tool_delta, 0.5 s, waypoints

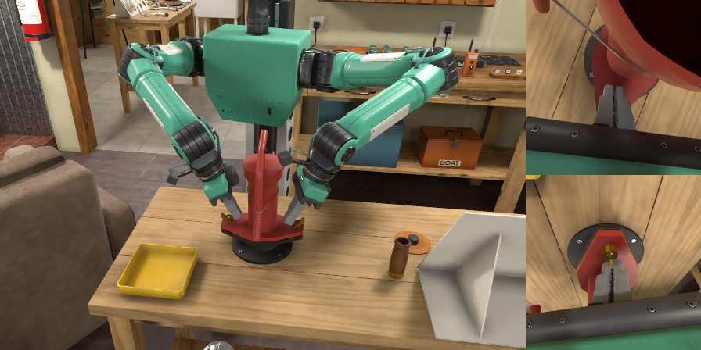R -55 591 827, 41 91 5, -10 -1 99, 3. L 70 590 805, -42 91 -4, -10 0 100, 3. Base. Camera 677, 1 51 86, 100 -1 0

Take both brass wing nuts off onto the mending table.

R499504496484500462497 L499494498518500463497 B500500500
